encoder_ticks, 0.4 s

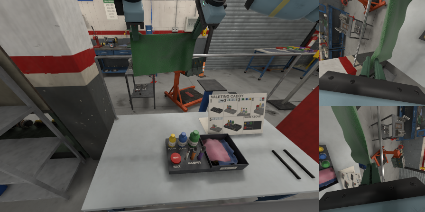R joints 131 28 -88 71 -92 83 -53, 591 -171 1421, 66 9 -75, 74 12 66, 3. L joints 141 9 -101 67 94 -86 154, 556 57 1424, 66 11 -75, -74 -12 -66, 12. Torso joints 518. Base. Camera 97 -5 1455, 79 -4 -62, -5 -100 0
3544,2364,1045,2861,1006,2992,1441,3,3656,2148,897,2806,3112,1066,3803,12,518,0,0,2048

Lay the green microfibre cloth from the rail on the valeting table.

3544,2366,1046,2863,1005,2992,1440,3,3657,2146,897,2805,3112,1066,3803,8,518,-11,37,2053
